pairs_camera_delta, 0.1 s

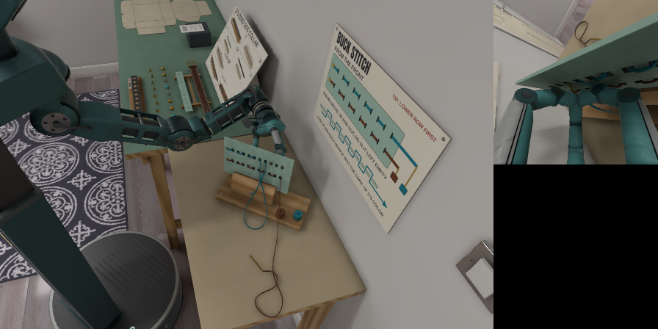R 81 1 985, 16 98 -14, -28 18 94, 1, tips 0 -7 137, 10 6 137, -7 4 137. Base. Camera 889, 4 -67 -74

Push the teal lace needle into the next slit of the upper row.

position x=+3 y=+4 z=+10 rotation rx=+0.1 ry=-0.3 rz=+0.1 grip=-1 thumb thumb_x=+0 thumb_y=+4 thumb_z=-3 index index_x=-7 index_y=-4 index_z=-3 middle middle_x=+5 middle_y=-3 middle_z=-4 | base forward=+0 left=+0 turn_left=+0.0
